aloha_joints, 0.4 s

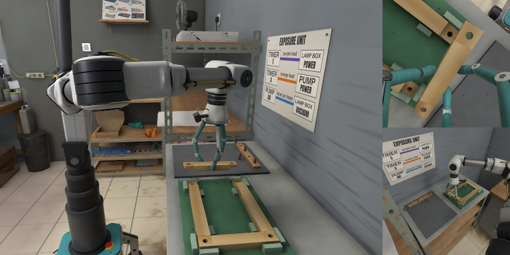R joints 132 70 -125 98 -77 91 116, 480 -383 954, -6 1 -100, 4 100 1, 38, tips 0 -25 200, 21 14 202, -22 14 202. Torso joints 285. Base. Camera 229 -1053 1307, 25 92 -30, 96 -26 1
[2.301, 1.223, -2.185, 1.705, -1.341, 1.590, 2.024, 0.22, 0.000, -0.025, 0.200, 0.021, 0.014, 0.202, -0.022, 0.014, 0.202, 0.285, 0.000, 0.000, 0.000]

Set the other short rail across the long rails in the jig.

[2.234, 1.259, -2.148, 1.651, -1.388, 1.586, 2.067, 0.13, 0.000, -0.017, 0.198, 0.021, 0.010, 0.201, -0.021, 0.010, 0.202, 0.285, 0.000, 0.000, 0.000]
